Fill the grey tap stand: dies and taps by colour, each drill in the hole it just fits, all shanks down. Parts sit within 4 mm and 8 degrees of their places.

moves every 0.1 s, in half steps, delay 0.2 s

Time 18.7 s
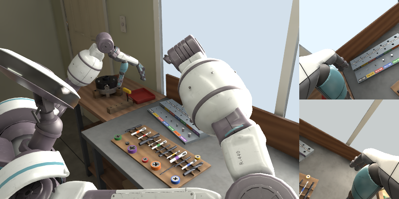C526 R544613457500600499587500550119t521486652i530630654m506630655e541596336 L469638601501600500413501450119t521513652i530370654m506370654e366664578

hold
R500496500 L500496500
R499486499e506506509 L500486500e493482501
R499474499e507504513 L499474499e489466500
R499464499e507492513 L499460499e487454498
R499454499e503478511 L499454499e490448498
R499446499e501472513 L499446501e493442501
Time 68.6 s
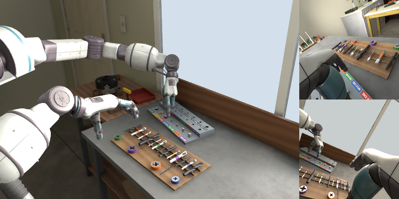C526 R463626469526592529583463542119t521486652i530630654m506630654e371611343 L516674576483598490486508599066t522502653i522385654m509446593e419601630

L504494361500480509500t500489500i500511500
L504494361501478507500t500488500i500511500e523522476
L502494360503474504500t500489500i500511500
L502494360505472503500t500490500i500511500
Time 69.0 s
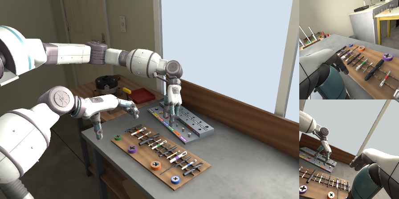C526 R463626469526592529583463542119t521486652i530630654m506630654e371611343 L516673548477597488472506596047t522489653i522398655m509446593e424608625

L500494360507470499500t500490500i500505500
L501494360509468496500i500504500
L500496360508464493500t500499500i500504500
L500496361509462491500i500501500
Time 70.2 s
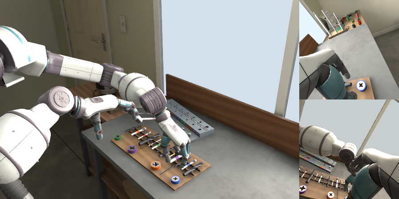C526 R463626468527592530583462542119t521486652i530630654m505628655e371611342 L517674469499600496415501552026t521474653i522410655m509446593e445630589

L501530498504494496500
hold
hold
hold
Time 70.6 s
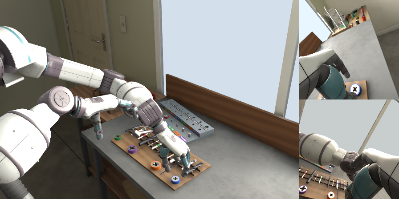C526 R463626469527592529583463542119t521486652i530630654m506630654e372611343 L517679466503600499412503547027t521475653i522409655m509446593e445634585

hold
hold
L501512503
L501526503
L501536503
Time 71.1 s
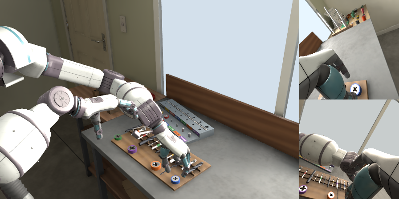C526 R463626469526592530583463542119t521486652i530630654m506630654e372611342 L517680466503600499412503547027t521475653i522409655m509446593e444634585

L500534500499500502500
L500526500
L500520500
L500512500
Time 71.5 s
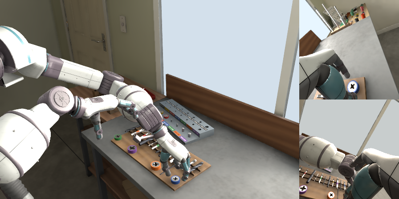C526 R463626469526592529583463542119t521486652i530630654m506630654e372611342 L517686466502600499412502547027t521475653i522409655m509446593e443637584

hold
Lt500498500i500501500
Lt500494500i500505500
hold
Li500505500
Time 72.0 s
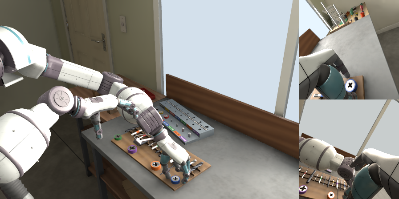C526 R463626469527592530583463542119t521486652i530630654m506630654e372611342 L517688466502600499412502547027t521475653i522410655m509446593e443637584

Lt500494500i500505500
Lt500494500
Li500505500
Lt500493499i500505500
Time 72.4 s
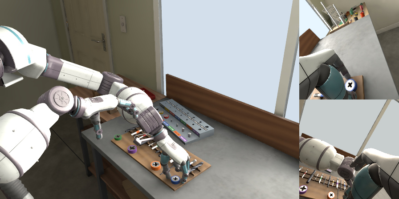C526 R463626469527592529583463542119t521486652i530630654m506630654e371611343 L517688467502600499412502547021t521472654i523416655m509446593e443637584

Lt501492499i501505500
Lt501493498i501503499
Lt501488497i501508497m500500497
Lt502482496i502513496m500501496
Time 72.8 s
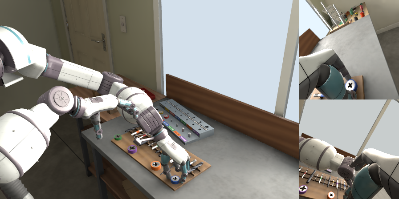C526 R463626469527592530583463542119t521486652i530630654m506630654e371611342 L517688466502600499412502547017t521470654i523419655m509446593e443637584

Lt502482496i502514496
Lm500500496
Lm500500496
Lm500500496
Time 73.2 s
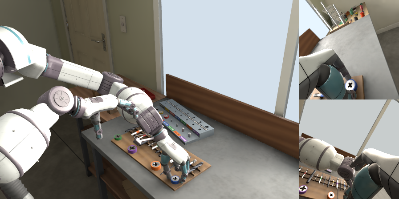C526 R463626469527592529583463542119t521486652i530630654m506630654e372611342 L517688467502600499412502547016t521469653i523420654m509447589e443637584

Lm500500496
L502500501
L502486501m500500496
L502470505e508482506
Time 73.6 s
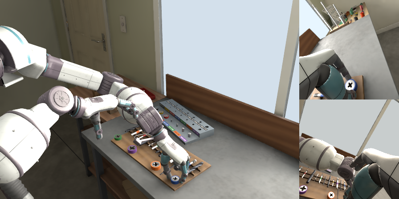C526 R463626469527592529583463542119t521486652i530630654m506630654e371611342 L517688467501600499412502547016t521469653i523420654m509446584e443637584

L502456523m500500497
L503454548
L504460582m500499498
L506470610
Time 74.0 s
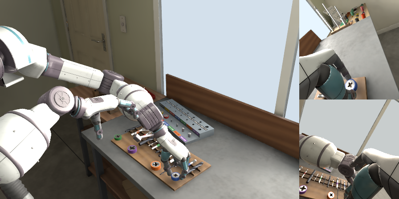C526 R463626469526592530583463542119t521486652i530630654m506630654e372611342 L518682469502600499412502547015t521469653i523420654m509446581e443633589

L507480631e458436602
L506488637i502514496m500499499e453428604
L507490640499502502500
L504498640501502503500
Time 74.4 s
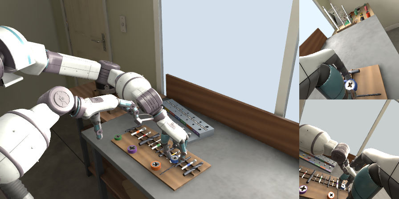C526 R463626469526592530583463542119t521486652i530630654m506630654e371611342 L519676492503600499412503547016t521469653i523420654m509445579e435620608

L507494640
L507494640
L507494640
L507496640499502502500
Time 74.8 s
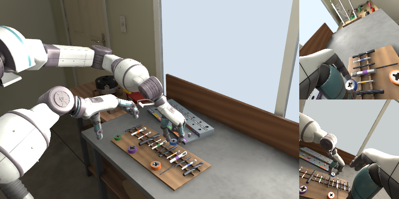C526 R463626469527592530583463542119t521486652i530630654m506630654e371611342 L520675521502600499412502548016t521469653i523420654m509444579e424605626

L507496640
L508498638
L507500631
L506504619
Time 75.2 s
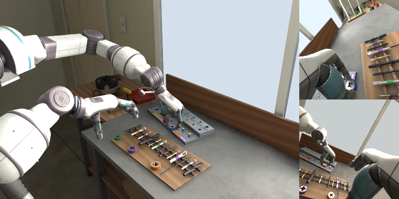C526 R463626469527592530583463542119t521486652i530630654m506630654e371611342 L521674549502600499413502549016t521469653i523420654m509444579e414587636

L504510600
L503516580
L503518557
L501516538
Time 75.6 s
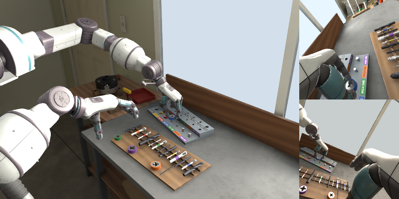C526 R463626469527592530583463542119t521486652i530630654m506630654e371612342 L522676572502600499413502549016t521469653i523420654m509444579e409576639

L501514521
L500512509
hold
hold
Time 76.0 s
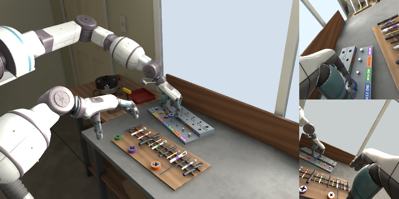C526 R463626469526592530583463542119t521486652i530630654m506630654e371611342 L522679579501600499413502549016t521469653i523420654m509444579e408576640

hold
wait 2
L500500500
L500504500
L498506499
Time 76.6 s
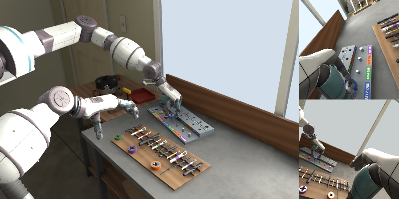C526 R463626469526592530583463542119t521486652i530630654m506630654e372611342 L522679579501600499413502549016t521469653i523420654m509444579e408576640

L498506499
L498504499
L500504500
L500506500
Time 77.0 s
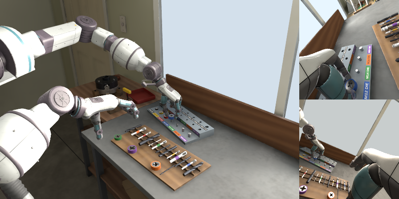C526 R463626469526592530583463542119t521486652i530630654m506630654e372611342 L522681579501600499413502549016t521469653i523420654m509444579e409576639

L500508500
L498508499
L501508498498500499500
L501508498
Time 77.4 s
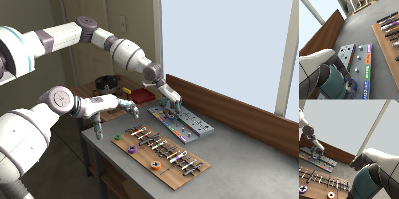C526 R463626469526592530583463542119t521486652i530630654m506630654e372611342 L522682579501600499413502549016t521469653i523420654m509444579e409577639

L500510500
L499510502
L499510502
L500510500
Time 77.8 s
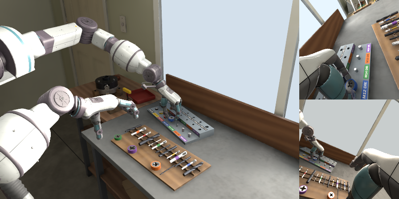C526 R463626469526592530583463542119t521486652i530630654m506630654e372611342 L522684579502600498413502549016t521469653i523420654m509444579e409578639

L500510500
L500508500
hold
hold
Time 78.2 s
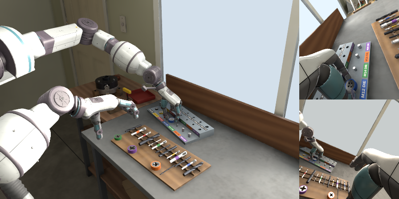C526 R463626469526592530583463542119t521486652i530630654m506630654e371611342 L522686579502600498413502549016t521469653i523420654m509444579e410579639

hold
Lt502492498i501507498
Lt499500500i500501500
Lt500501500i500499500
hold
Lt500501500i500499500
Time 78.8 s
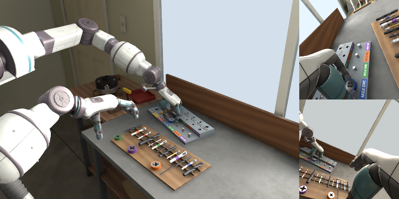C526 R463626469526592530583463542119t521486652i530630654m506630654e372611342 L522686579502600498413502549018t521470653i523419655m509444579e410579639

hold
Lt500504500i499496500
hold
Lm500500502
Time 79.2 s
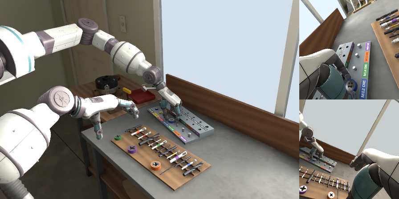C526 R463626469526592530583463542119t521486652i530630654m506630654e372611342 L522686579502600498413502549021t521471653i523417655m509444579e410579639

Lt501500500i500498500m500501507
Li500498500
Lm500500507
L498490499t500499500m500500507
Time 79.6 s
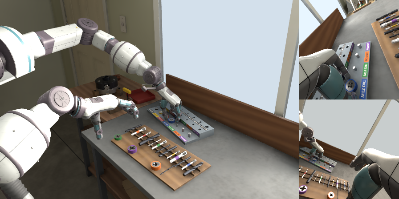C526 R463626469526592530583463542119t521486652i530630654m506630654e371611342 L522686579502600498413502549024t521473653i522412655m509446585e410579639

L498468499m500500507
L487452494505502503500m500501504
L469450482511502505500m500500502
L443458467516502508500t500502500i500497500m500500501
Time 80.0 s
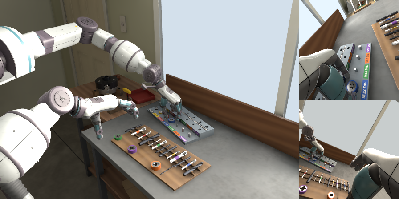C526 R463626469526592529583463542119t521486652i530630654m506630654e372611342 L521681579501600500413501550024t521473653i522412655m509446592e408576640

L419464456521504511500i499497500e480462508
L399474448522508513500e484468505
L387484444518512513500e481470506
L383488444513514511500
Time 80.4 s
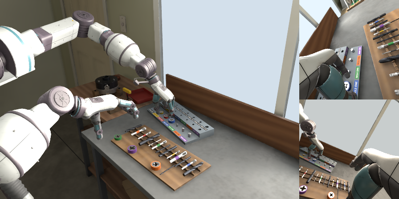C526 R463627469526592530583463542119t521486652i530630654m506630654e372612342 L506674571495599513415489551027t521474653i522409655m509446592e405568641

L378496444505516507500
L380492445498518504500
L377496446490522502500
L381500448485524499500
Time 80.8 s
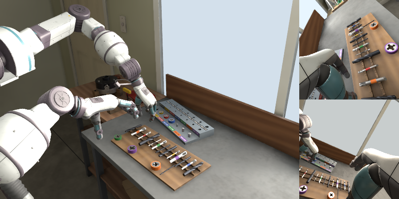C526 R463626469526592530583463542119t521486652i530630654m506630654e372612342 L482672560493598519421483560027t521475653i522409655m509446593e400559642

L385508452478524496500
L400516459476522495500
L422526468476518495500
L450534480482514496500
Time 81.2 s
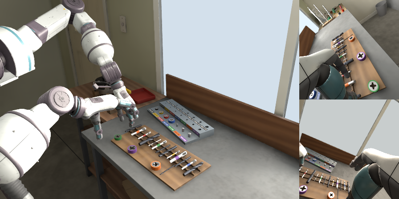C526 R463626469526592530583463542119t521486652i530630654m506630654e372612342 L459673550499600508432494573027t521475653i522409655m509446593e393549643

L476542490488508496500
L492534498494504499500
L498518499
hold
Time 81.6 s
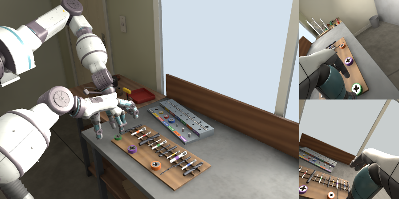C526 R463626469526592530583463542119t521486652i530630654m506630654e372612342 L453680547503600499437502578027t521475653i522409655m509446593e392554644

hold
hold
L502512501
L503524499
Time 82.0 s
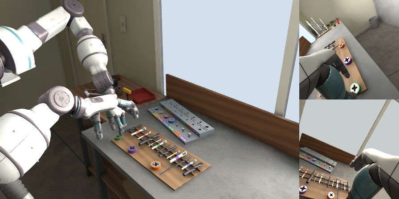C526 R463626469527592530583463542119t521486652i530630654m506630654e372612342 L452680546502600499437502578027t521475653i522409655m509446593e392554644

L503530499
L501528498503500499500
L498524499
L498518499
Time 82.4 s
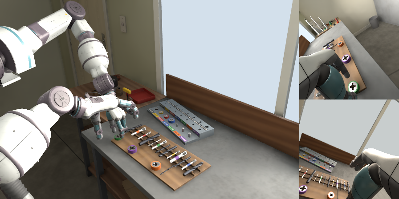C526 R463626469526592529583463542119t521486652i530630654m506630654e372612342 L453686546502600499437502578027t521475653i522409655m509446593e394559645

hold
L500504500
hold
Lt500495500i500504500
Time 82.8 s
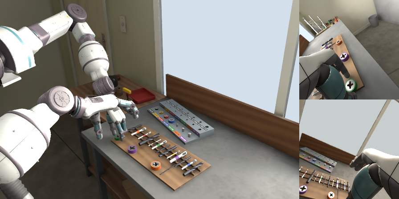C526 R463626469526592530583463542119t521486652i530630654m506630654e372612342 L453688546502600500437502578027t521475653i522409655m509446593e395561645

Lt500494500i501505500
Li501505500
Lt500495500i501505500
Lt500499500i500505500
Lt500501500i500505500
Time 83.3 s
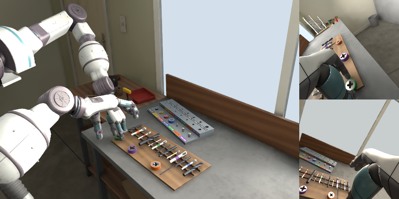C526 R463626469526592530583463542119t521486652i530630654m506630654e372612342 L453688546502600500437502578018t522468653i523415655m509446593e395561645

Lt500499500i500501500
Lt501492498i501505498m500500499
Lt501486497i501510497m500501496
Lt501483496i502514496
Lt501485497m500500496
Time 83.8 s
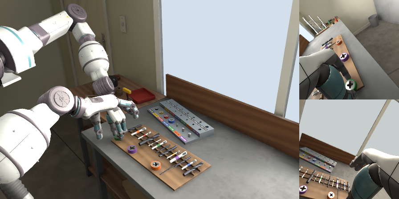C526 R463626469526592530583463542119t521486652i530630654m506630654e372612342 L453688546502600500437502578016t522468653i523417654m509446592e395561645

Lm500500496
Lm500500496
Lm500500496
Lm500500496
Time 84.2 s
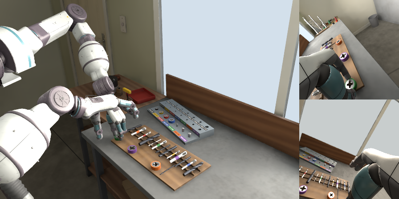C526 R463626469526592530583463542119t521486652i530630654m506630654e372612342 L453688546502600500437502578014t521466653i523417654m509446587e395561645

L500490500
L502476501m500500496
L512462504502498501500
L529456505505496503500
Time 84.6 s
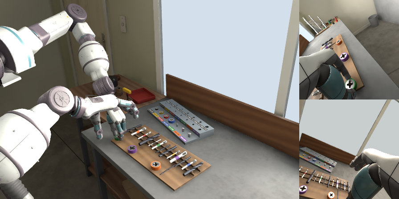C526 R463626469526592529583463542119t521486652i530630654m506630654e372612342 L453687546502600500437502578014t521466653i523417654m509446582e394560645

L557460511514490507500m500498498e517484493
L588468517521482511500e531518491
L609476523524476510500
L623486527523474507500
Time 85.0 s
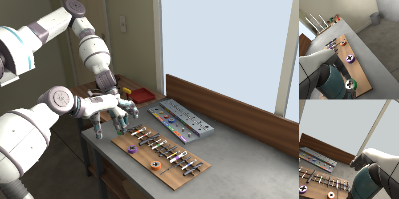C526 R463626469527592529583463542119t521486652i530630654m506630654e371611343 L461679548499600507433495574015t521466653i523417654m509445579e397557643

L630490531518476504500
L631492534509480500500
L630494535501482494500
L628496535495484488500
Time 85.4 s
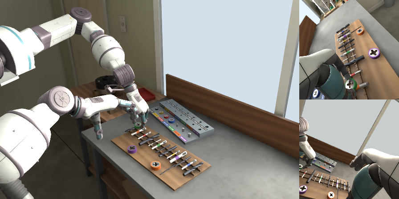C526 R463626469526592529583463542119t521486652i530630654m506630654e371611343 L485676555491598519423481560015t521466653i523417654m509444578e406571641

L621500535490486488500
L615504535487490487500
L600508532485492486500
L582514527484494488500
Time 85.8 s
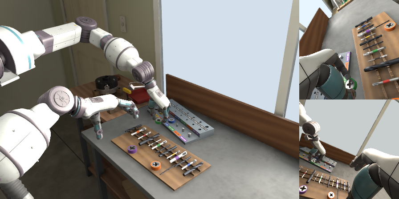C526 R463626469527592529583463542119t521486652i530630654m506630654e371611343 L510675561494599513416488553015t521466653i523417654m509444578e411580638

L561516521487496489500
L542518514491498491500
L525514508495498493500
L512512504
